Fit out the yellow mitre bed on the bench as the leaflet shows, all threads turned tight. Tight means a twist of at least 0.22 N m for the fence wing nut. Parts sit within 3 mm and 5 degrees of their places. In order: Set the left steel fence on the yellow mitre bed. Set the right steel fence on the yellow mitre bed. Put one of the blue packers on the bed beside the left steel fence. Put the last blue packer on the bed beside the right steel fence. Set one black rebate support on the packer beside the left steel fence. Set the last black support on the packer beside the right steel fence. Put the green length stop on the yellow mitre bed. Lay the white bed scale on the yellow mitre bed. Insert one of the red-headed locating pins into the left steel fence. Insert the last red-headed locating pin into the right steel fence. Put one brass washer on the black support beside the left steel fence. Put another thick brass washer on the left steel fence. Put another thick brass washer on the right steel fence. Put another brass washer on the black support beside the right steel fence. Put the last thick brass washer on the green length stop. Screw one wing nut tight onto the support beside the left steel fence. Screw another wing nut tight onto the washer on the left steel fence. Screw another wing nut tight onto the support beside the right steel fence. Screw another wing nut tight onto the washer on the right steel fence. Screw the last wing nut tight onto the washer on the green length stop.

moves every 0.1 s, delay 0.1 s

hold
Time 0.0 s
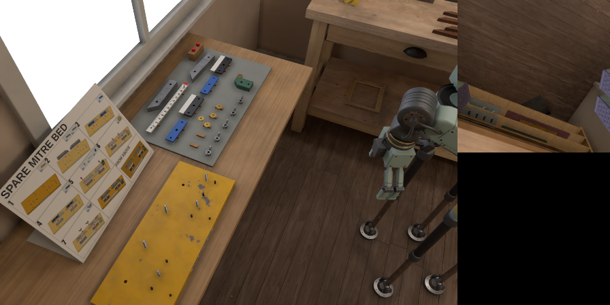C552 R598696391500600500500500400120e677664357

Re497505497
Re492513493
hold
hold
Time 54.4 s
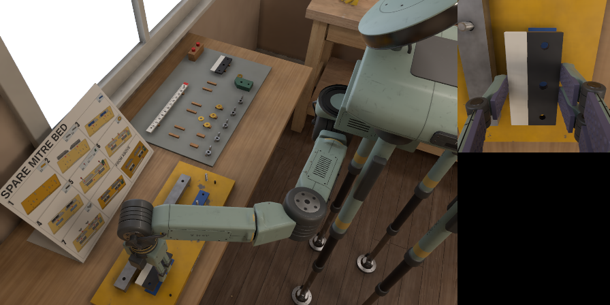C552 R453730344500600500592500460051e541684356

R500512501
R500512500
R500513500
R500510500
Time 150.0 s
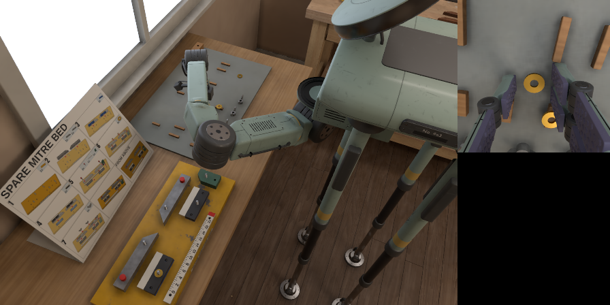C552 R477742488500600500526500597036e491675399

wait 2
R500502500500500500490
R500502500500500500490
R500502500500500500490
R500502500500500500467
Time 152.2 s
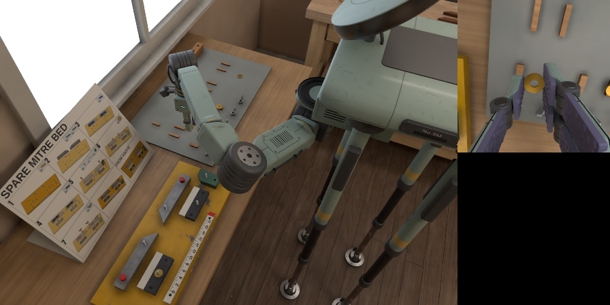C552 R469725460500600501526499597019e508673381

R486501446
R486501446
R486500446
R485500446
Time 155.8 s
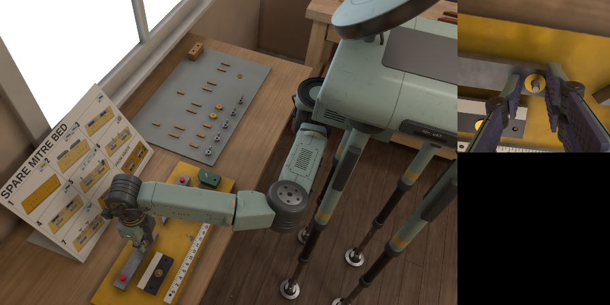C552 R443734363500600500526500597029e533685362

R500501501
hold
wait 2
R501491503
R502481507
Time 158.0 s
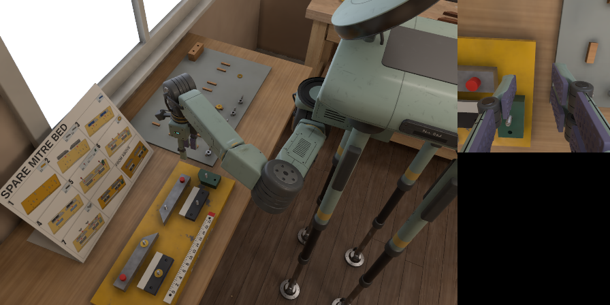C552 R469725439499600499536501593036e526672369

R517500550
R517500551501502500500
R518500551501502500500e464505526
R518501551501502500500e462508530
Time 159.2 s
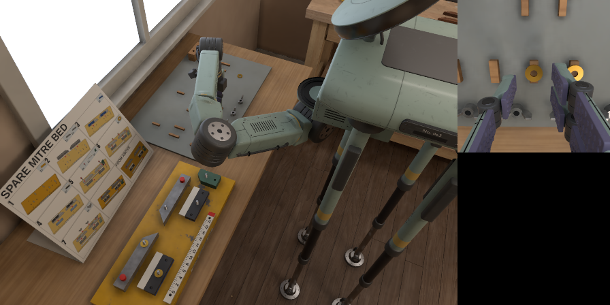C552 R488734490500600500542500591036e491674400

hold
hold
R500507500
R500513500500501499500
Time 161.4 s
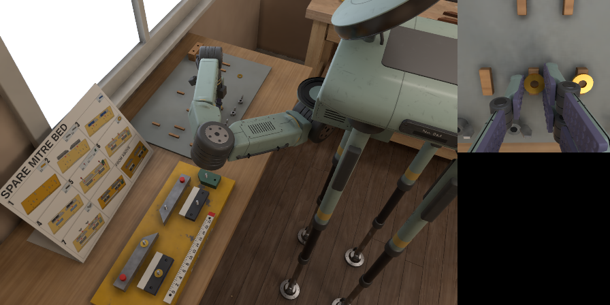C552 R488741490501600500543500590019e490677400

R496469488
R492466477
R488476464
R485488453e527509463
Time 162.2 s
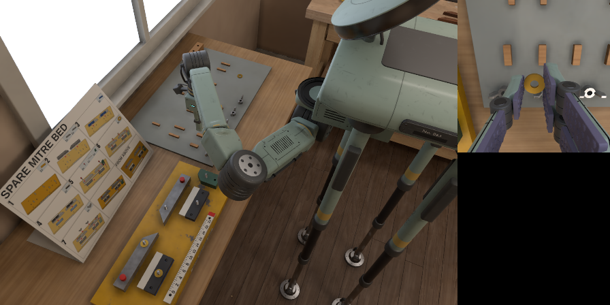C552 R478725461501600501543499590019e508678379

R482500447e537496476
R483501448e535494481
R483500447
R483500448
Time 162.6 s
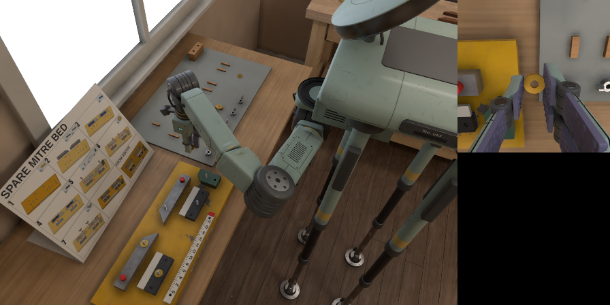C552 R470725438501600501543499590019e523679368

R482501447e527492490
R483501448e525490492
R483499448e518500493
R483500449500500501500
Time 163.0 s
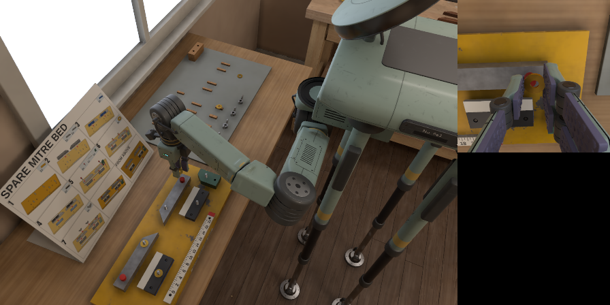C552 R463725414501600501543499590019e534678363

R484502452
R486504457
R489508468
R493510481
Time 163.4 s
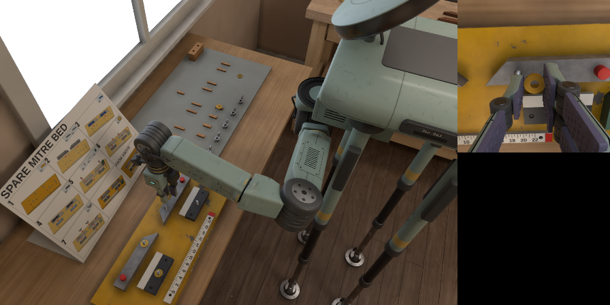C552 R456726394500600502543498590019e539681361

R497507492
R499502498
hold
hold
R500504501
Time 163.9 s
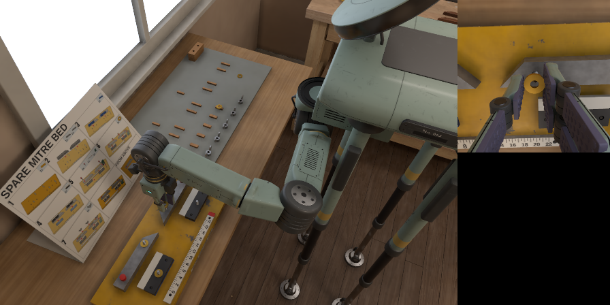C552 R455729391500600501543499590019e539683360

R500507501
R500508501
R500506500
R500503500
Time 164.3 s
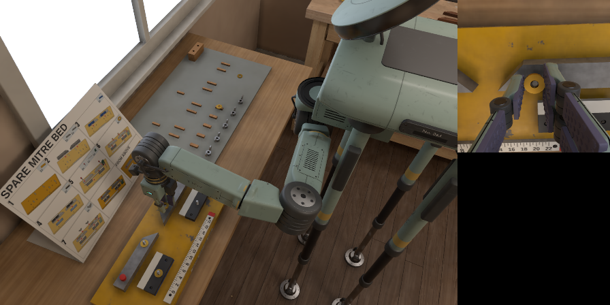C552 R455731391500600501543499590019e539684360

hold
hold
R500505500
R500509500
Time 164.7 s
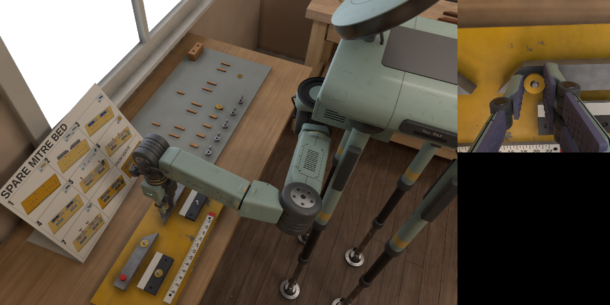C552 R455732391500600501543499590019e539684360

hold
R500502500
hold
hold
R500501500500500500516
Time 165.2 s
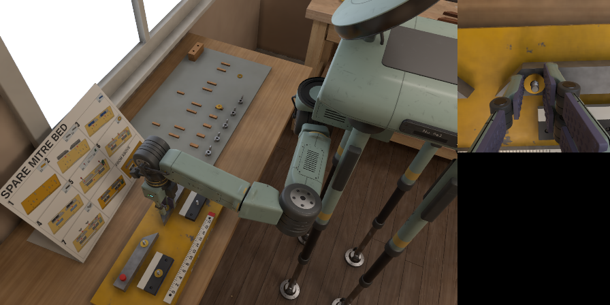C552 R455734391500600501543499590019e539685360

hold
hold
hold
hold
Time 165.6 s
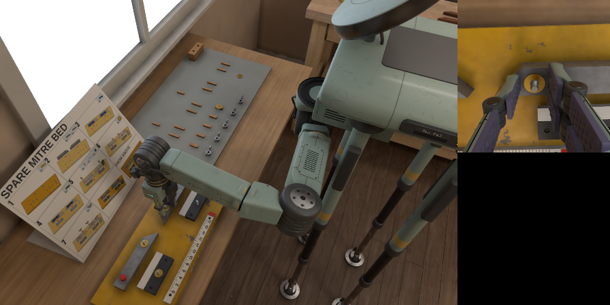C552 R455734391500600501543500590033e539685360

hold
hold
hold
R501491503
R502481508
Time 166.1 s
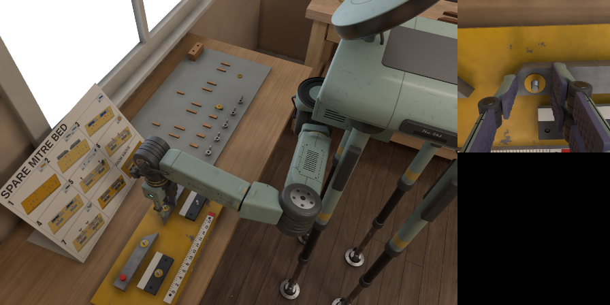C552 R455734391500600501543499590035e539685360

R507478523
R513481538
R517488548
R517496551
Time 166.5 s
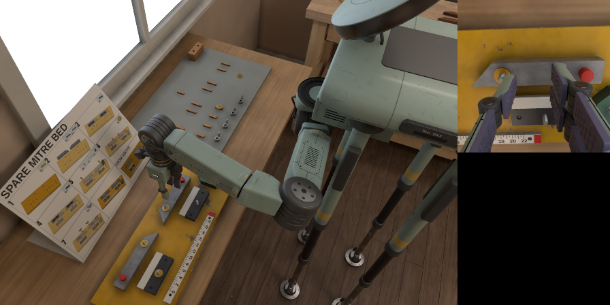C552 R459725403500600500543500590036e538680361

R517500553
R518500553
R518499552
R518500553
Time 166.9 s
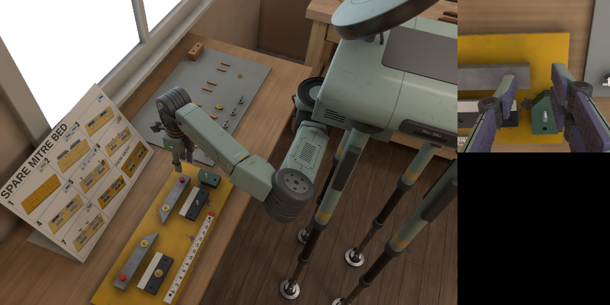C552 R467725426500600500543500590036e533676364

R518501554
R518500553
R517499551
R517500553
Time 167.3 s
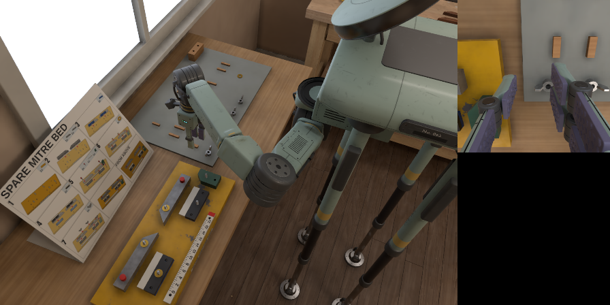C552 R475725449500600500543500590036e523671371

R518500554e463498528
R518500554500499500500e458506531
R517500553
R517500552e464500539
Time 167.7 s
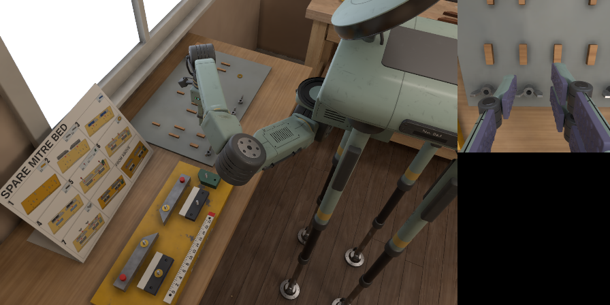C552 R483725473500600499542501591036e507669383

R518501551e464506542
R516504549e470501543
R514512543e477499539
R511519533
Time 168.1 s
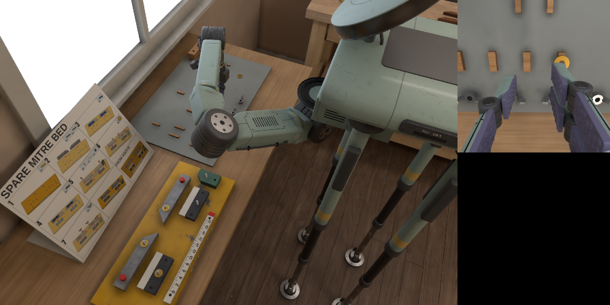C552 R491726495500600499542501591036e492668403

R506521518
R502519506
R500512500
hold
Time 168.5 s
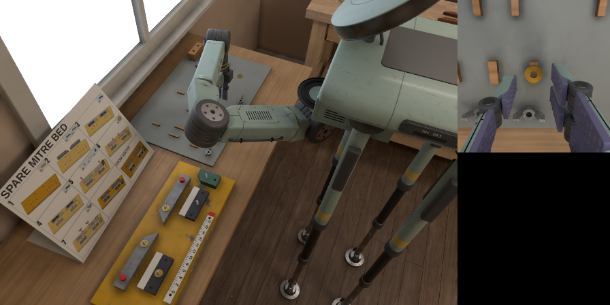C552 R493735502500600499542501591036e487670412

hold
R500500500
R500501500
R500507500
R501513500500501500500
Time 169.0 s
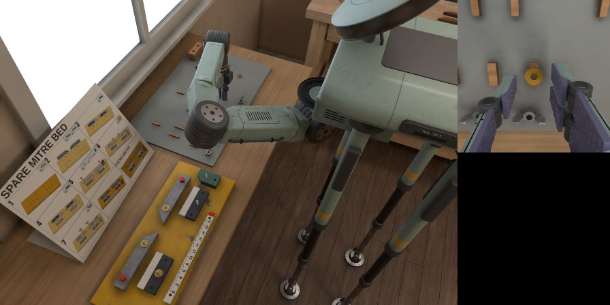C552 R493735502500600500542500591036e487670412

R501514500
R500511500
R500506500
hold
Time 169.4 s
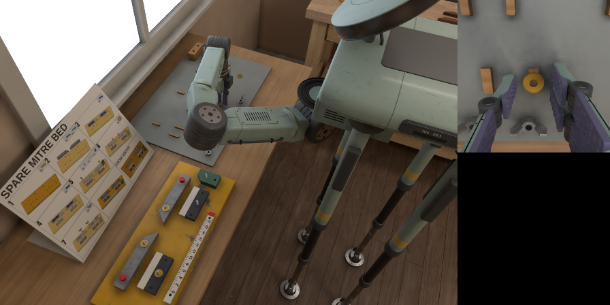C552 R493741502500600500543500590036e486672412

hold
hold
R500499499500500500464
hold
R500500500
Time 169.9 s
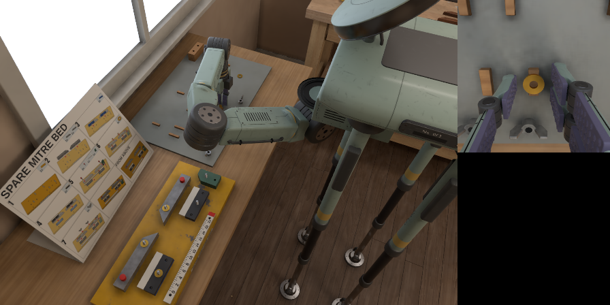C552 R493741502500600500543500590035e486673412

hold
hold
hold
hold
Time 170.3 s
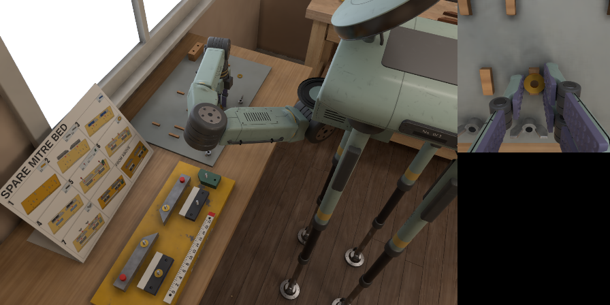C552 R493741502500600500543500590020e486672412

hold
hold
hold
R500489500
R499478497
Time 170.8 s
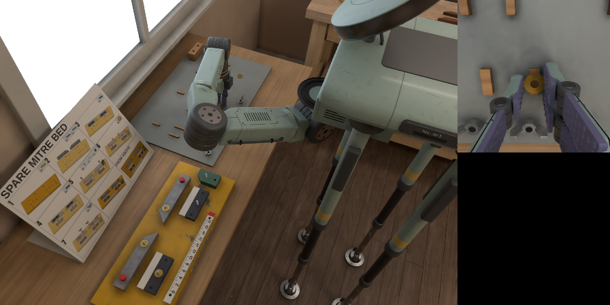C552 R493741502500600500543500590019e486672412

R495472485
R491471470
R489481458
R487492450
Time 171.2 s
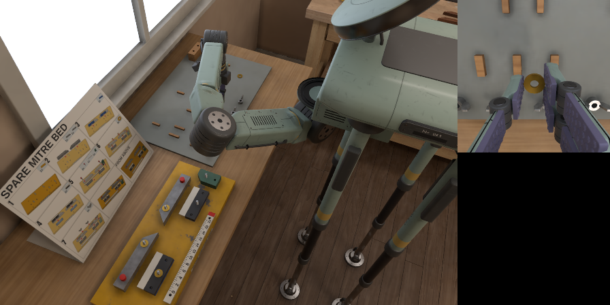C552 R490729493499600500543500590021e491669405

R486498446e529516452
R486500446
R488501446
R489500445
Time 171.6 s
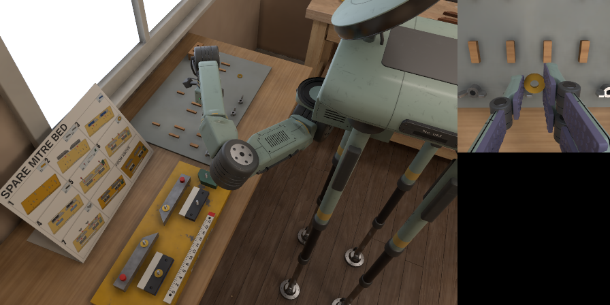C552 R484728470500600501543500590019e504675384

R491500445
R492501445
R494501445e545504474
R495500446e546495480
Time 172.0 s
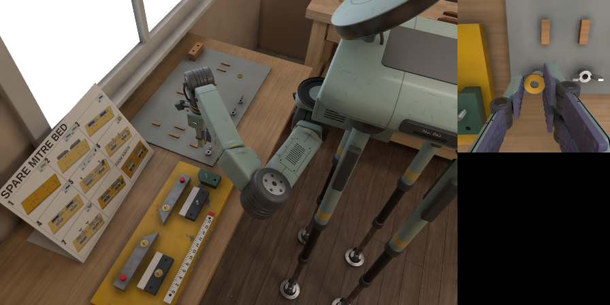C552 R481728445500600501543499590019e521681368

R496499445
R497500445e543500486
R497500445e542492491
R498500446
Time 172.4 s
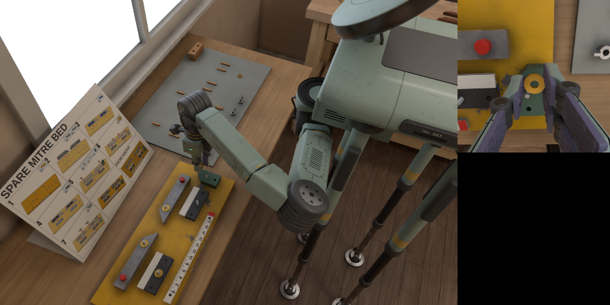C552 R479728421500600501543500590019e542681360

R498502449
R498505454
R498507467
R499509480
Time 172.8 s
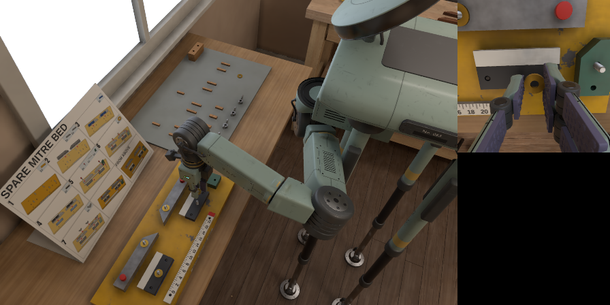C552 R478729399500600501543500590019e556683357

R499507491
hold
hold
hold
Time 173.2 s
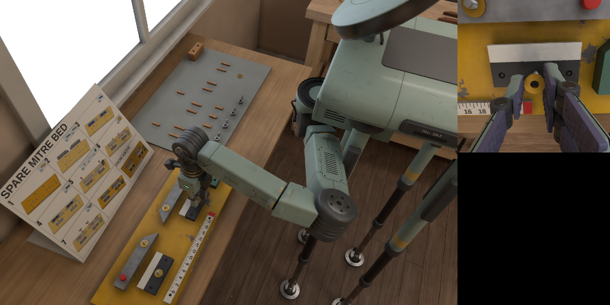C552 R478731396500600500543500590019e558685356

hold
R499503501499500498500
R499507501
R499507501499500499500
R500506500
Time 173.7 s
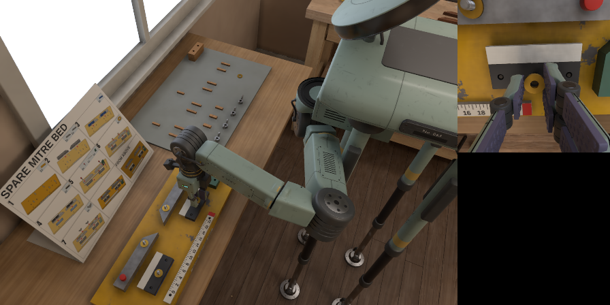C552 R477733396502600499543500590019e556685357

hold
hold
hold
R500504500
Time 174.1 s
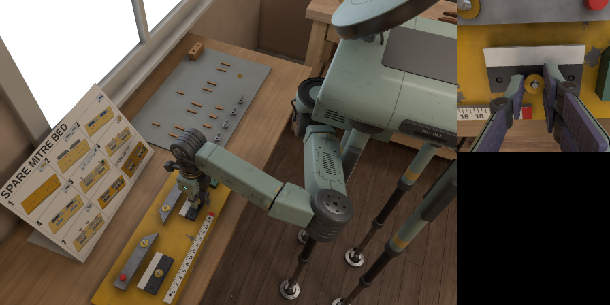C552 R477734396502600498543501590019e556686356

R500508500
R500507500
hold
hold
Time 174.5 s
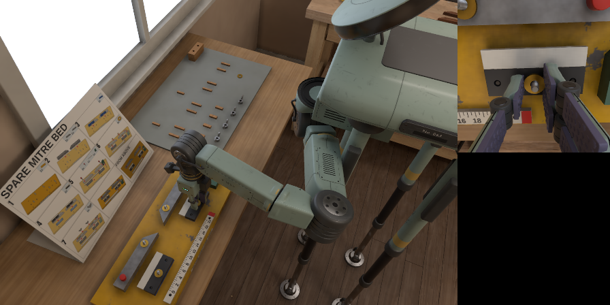C552 R477736396501600499543500590019e556687356

R500501500500500499517
hold
hold
hold
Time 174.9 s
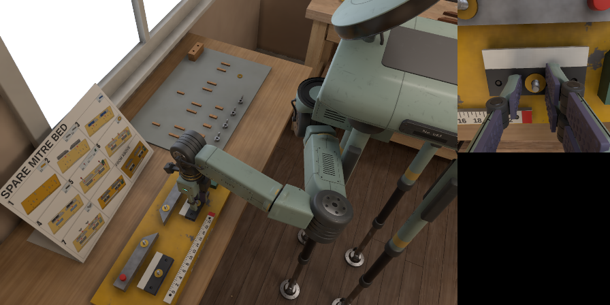C552 R477736396502600499543500590028e556687356

hold
hold
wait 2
R500492503
R501483507
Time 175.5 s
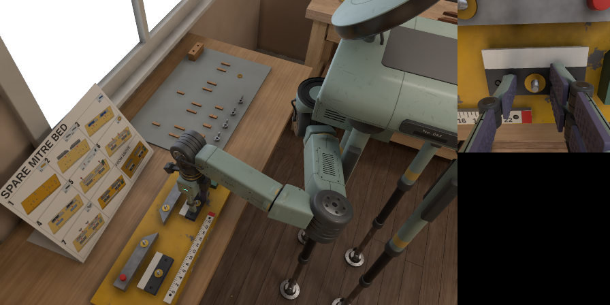C552 R478736396502600499543500590036e556687356

R501479521
R501481536
R502487547
R502495550500499500500
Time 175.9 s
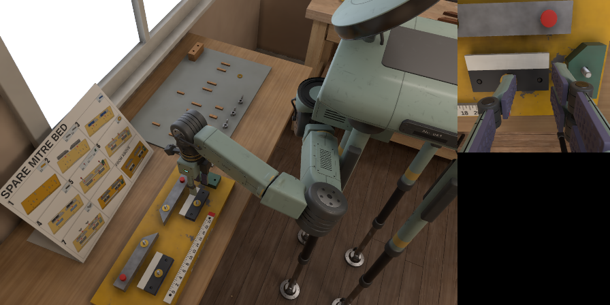C552 R478727408502600498543501590036e552681358

R502499553
R502500553
R503500553
R503500552501499501500
